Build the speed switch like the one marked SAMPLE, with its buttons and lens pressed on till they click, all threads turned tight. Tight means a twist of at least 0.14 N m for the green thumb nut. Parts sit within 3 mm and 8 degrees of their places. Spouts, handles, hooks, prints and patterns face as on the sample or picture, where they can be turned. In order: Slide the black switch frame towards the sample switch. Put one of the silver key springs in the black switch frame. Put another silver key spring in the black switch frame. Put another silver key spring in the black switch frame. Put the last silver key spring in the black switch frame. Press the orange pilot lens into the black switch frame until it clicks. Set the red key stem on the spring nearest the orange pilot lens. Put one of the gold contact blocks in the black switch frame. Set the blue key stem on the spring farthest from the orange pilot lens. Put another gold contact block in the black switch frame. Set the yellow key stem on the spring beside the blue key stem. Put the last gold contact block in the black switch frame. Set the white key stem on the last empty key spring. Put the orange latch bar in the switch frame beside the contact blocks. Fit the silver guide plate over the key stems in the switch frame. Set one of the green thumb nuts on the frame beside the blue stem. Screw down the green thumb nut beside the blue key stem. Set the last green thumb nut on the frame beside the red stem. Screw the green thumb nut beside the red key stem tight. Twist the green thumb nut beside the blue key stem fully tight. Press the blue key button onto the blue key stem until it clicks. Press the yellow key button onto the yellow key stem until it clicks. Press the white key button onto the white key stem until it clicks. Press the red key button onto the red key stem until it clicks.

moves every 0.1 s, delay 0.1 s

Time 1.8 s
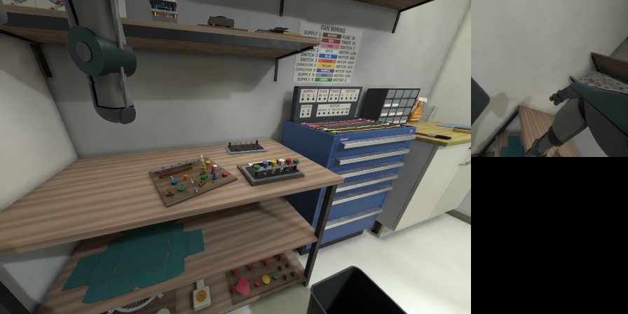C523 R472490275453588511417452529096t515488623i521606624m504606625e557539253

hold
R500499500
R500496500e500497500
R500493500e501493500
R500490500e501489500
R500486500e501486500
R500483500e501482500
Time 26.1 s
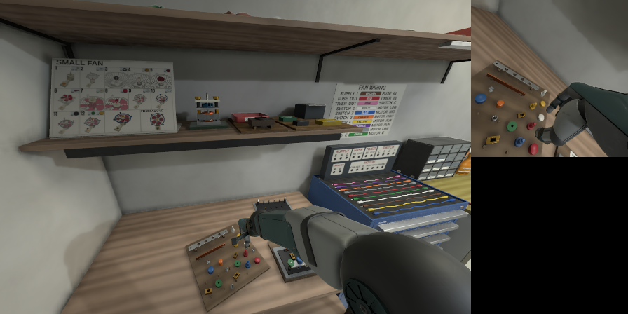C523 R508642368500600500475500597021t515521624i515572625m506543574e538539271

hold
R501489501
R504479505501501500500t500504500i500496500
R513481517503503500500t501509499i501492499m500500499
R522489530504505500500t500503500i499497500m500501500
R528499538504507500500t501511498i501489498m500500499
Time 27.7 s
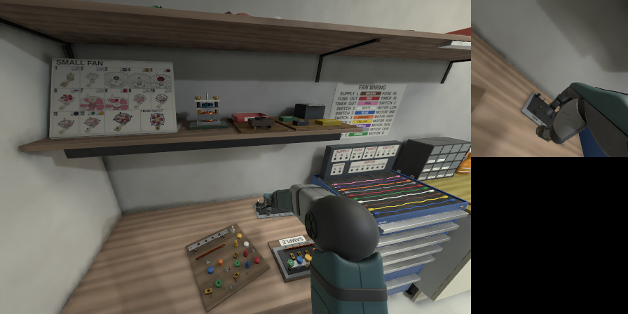C523 R543640415505598520497480598016t515525624i516568626m506543575e542549300

R531507540506504498500
R531507540506503498500
R531507540506503498500
R530507540506503498500
R530506540506503499500
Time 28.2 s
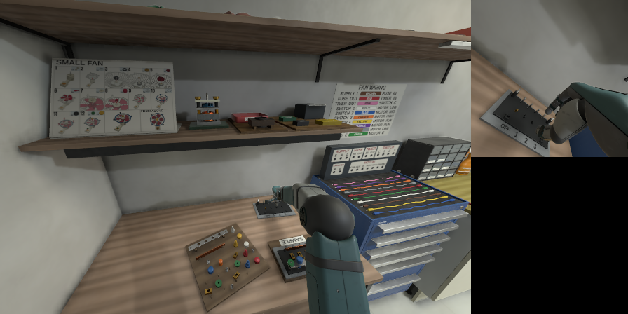C523 R559644437510595528503471596016t515525624i516568626m506543575e548561316

R530506540506503498500
R530507540506503498500
R530507540506503498500
R530508539506503498500
R527514536506502498500
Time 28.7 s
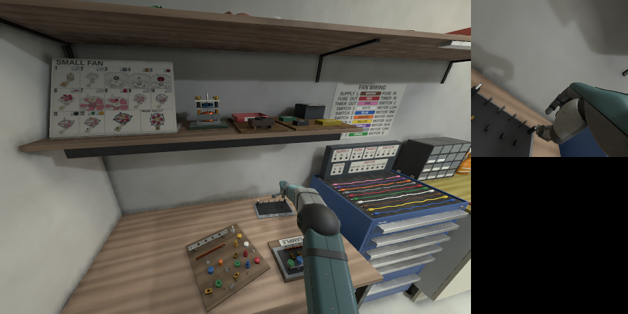C523 R575647458514592536507462592016t515525624i516568626m506543575e554580330

R523520532505502498500
R515522520
R506519508
R500511501
R499506500501500500500
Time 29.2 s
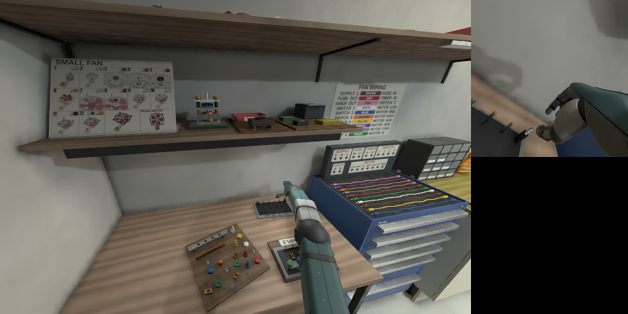C523 R585656472517590541509457590016t515525624i516568626m506543575e559603339

R500503500
hold
hold
hold
hold
R500501501500501502500
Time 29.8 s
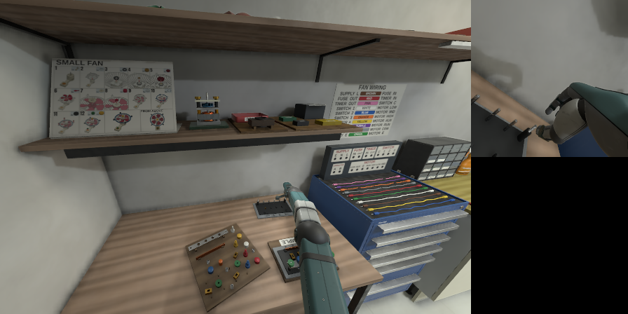C523 R585658472517589542509456589016t515525624i516568626m506543575e559603339

R500502501499502504500
R500505501498504507500
R501507500498505509500
R501513500499504507500
R500518500499503505500
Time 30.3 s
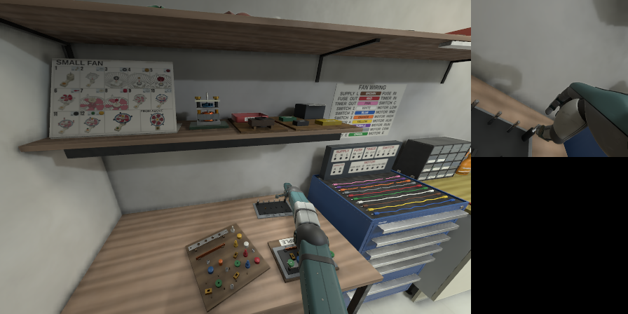C523 R585660472510591539518459590016t515525624i516568626m506543575e559607340

R500520501
R500518500
R500511500
R500506500
R500502500
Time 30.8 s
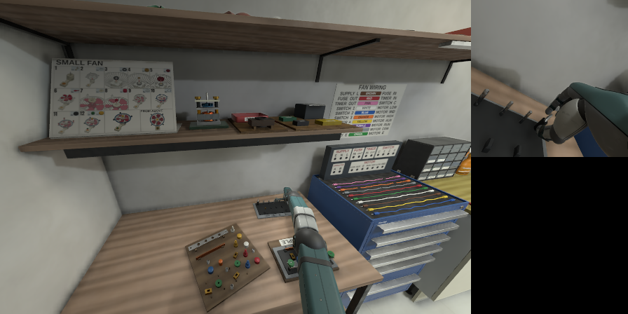C523 R585669472507592538522461589016t515525624i516568626m506543575e559613341

R500501500
hold
hold
hold
R500499499t500503500i500496499m500500499
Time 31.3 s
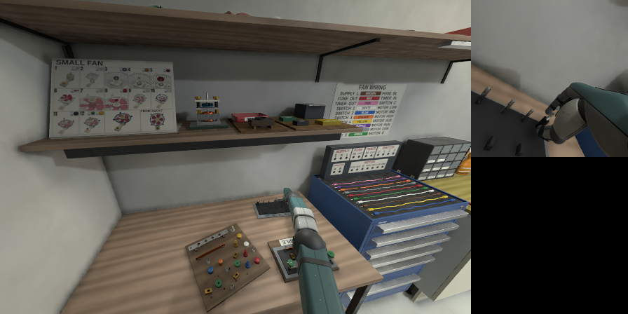C523 R585670472507592538522461589016t515525624i516568626m506543575e559614341

Rt501512498i501488497m500500497
Rt500505500i500495500m500500499
Rt500503500i500498500m500500501
Rt499497501i499503501
Rt500511497i501489497m500500499
Rt502523491i503478491m500500497
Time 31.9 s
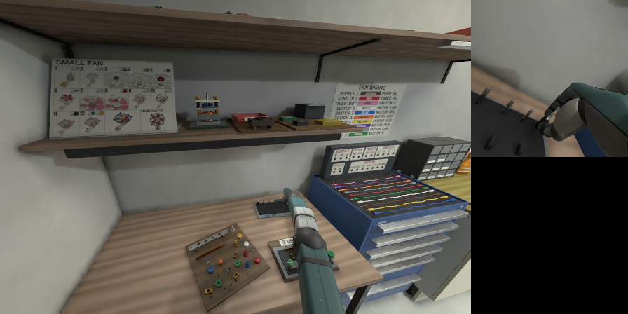C523 R585669472507592538522461589007t515531624i516562625m506543574e559613341

Rt500499501i500502501m500500501
Rt501509498i501493498m499500500
Rt502520492i503482492m500500498
R500501500t503529486i505472486
R500501499t503528487i505474487m500500497
R500501493t503528487i505473487m500500497
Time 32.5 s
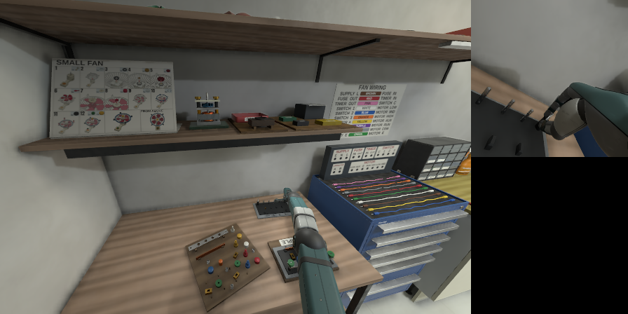C523 R585669472507592538522461589000t515536623i516558624m506544571e559613341

R501501486t503526488i504474487m500500497
R502503481499501500500t502520491i504477489m500500497
R503503478t502513494i504472487m500500497
R504502474i504467485m500500497
R506502472499502500500i506464484m500500497
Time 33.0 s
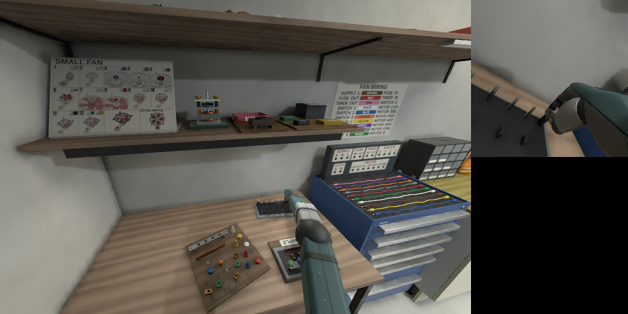C523 R584669465508592539522460589000t518558614i515567627m506544566e559601338

R508502471499502501500t500503499i506462483
R505501480t500508496m500501498
R500501483i505471485
R500500482500501500500t497487508i500497501m500500511
R501500481m500499511
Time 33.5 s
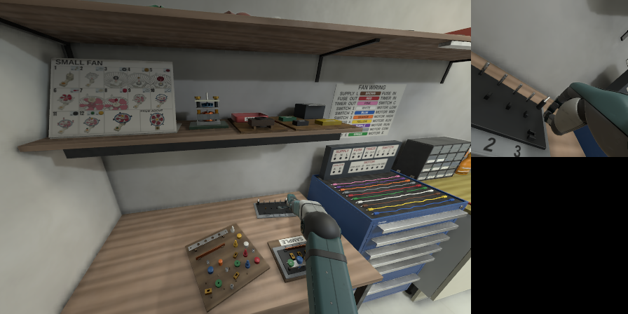C523 R586669454508592539524460589000t518553617i516558625m506544563e560589334

R501500482t497489507i500495500
R501500484499501500500t499497502i501493499
R502500489t501512495i502484494m500500499
R502500495t503525489i505474488m500500497
hold
